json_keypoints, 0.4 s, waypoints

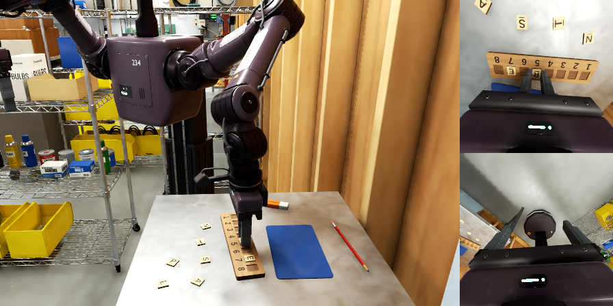R 531 15 1190, 0 0 -100, 0 -100 0, 110. L 332 554 927, 0 0 -100, -72 -70 0, 17. Camera 853 889 1361, -76 -54 -36, -58 82 -1
{"right": {"points": [531.3, 15.5, 1310.2, 531.1, 80.1, 1190.0, 531.1, -49.9, 1190.4]}, "left": {"points": [331.7, 554.7, 1047.0, 318.4, 541.4, 927.0, 345.0, 567.3, 926.9]}}

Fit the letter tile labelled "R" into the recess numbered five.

{"right": {"points": [531.2, 15.3, 1310.2, 531.1, 80.0, 1190.1, 531.1, -50.0, 1190.4]}, "left": {"points": [332.0, 554.5, 1041.9, 320.1, 542.5, 922.0, 343.9, 565.8, 921.9]}}
